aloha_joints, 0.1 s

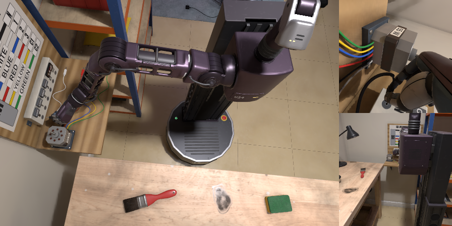R joints 11 107 -98 81 -51 -47 127, 148 -762 76, -5 -88 -48, 100 -5 -1, 0, tips 13 31 104, 13 51 105, 6 37 54, -8 36 48, -18 35 44. Torso joints 727. Base. Camera 447 -344 998, -32 6 -94, 2 100 6
[0.189, 1.862, -1.713, 1.406, -0.893, -0.818, 2.218, 0.00, 0.013, 0.031, 0.104, 0.013, 0.051, 0.105, 0.006, 0.037, 0.054, -0.008, 0.036, 0.048, -0.018, 0.035, 0.044, 0.727, 0.000, 0.000, 0.000]

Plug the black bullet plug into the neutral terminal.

[0.190, 1.854, -1.714, 1.382, -0.901, -0.810, 2.233, 0.00, 0.013, 0.034, 0.103, 0.013, 0.048, 0.104, 0.006, 0.037, 0.056, -0.008, 0.035, 0.049, -0.017, 0.034, 0.045, 0.727, 0.000, 0.000, 0.000]
